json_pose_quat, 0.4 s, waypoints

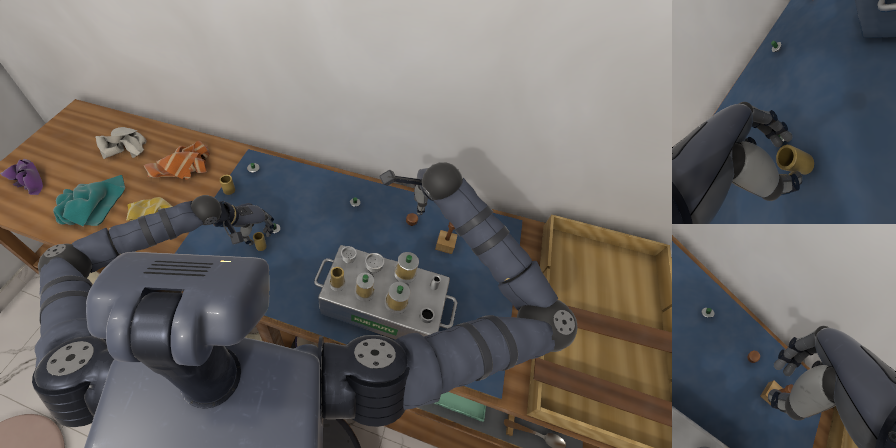R 511 -370 269, 0 0 -100, 99 -17 0, 25, tips 14 27 124, 24 67 125, 7 66 125, -10 41 66, -22 39 59. L 556 59 68, 0 0 -100, -64 76 0, 40, tips 15 -20 124, 24 -74 125, 6 -75 125, -10 -41 66, -21 -39 59. Base. Camera -105 -173 1029, 59 1 -81, 0 -100 -1
{"right": {"position": [0.511, -0.370, 0.269], "rotation": [0.002, 0.765, 0.644, -0.001], "gripper": 0.025, "thumb": [0.014, 0.027, 0.124], "index": [0.024, 0.067, 0.125], "middle": [0.007, 0.066, 0.125], "ring": [-0.010, 0.041, 0.066], "little": [-0.022, 0.039, 0.059]}, "left": {"position": [0.556, 0.059, 0.068], "rotation": [0.000, 0.343, -0.939, 0.001], "gripper": 0.040, "thumb": [0.015, -0.020, 0.124], "index": [0.024, -0.074, 0.125], "middle": [0.006, -0.075, 0.125], "ring": [-0.010, -0.041, 0.066], "little": [-0.021, -0.039, 0.059]}, "base": [0.000, 0.000, 0.000]}

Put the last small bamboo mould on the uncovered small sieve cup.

{"right": {"thumb": [0.015, 0.027, 0.125], "little": [-0.022, 0.039, 0.058]}, "left": {"position": [0.557, 0.059, 0.061], "rotation": [-0.001, 0.343, -0.939, 0.001], "gripper": 0.027, "thumb": [0.015, -0.026, 0.124], "index": [0.024, -0.066, 0.125], "middle": [0.006, -0.067, 0.125], "ring": [-0.010, -0.041, 0.065]}}
